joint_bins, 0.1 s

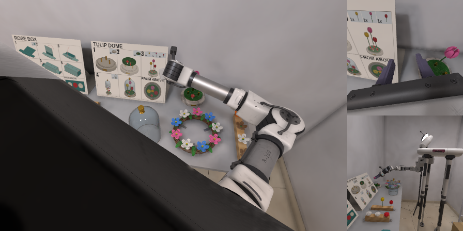R joints 17 83 -86 112 -141 69 55, 739 400 191, 63 49 -60, 68 -73 12, 50. Torso joints 649. Base. Head 34 52. Camera 232 43 634, 51 35 -78, 56 -83 0

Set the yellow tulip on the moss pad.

117 127 127 130 122 140 139 115 128 128 128 128 128 128
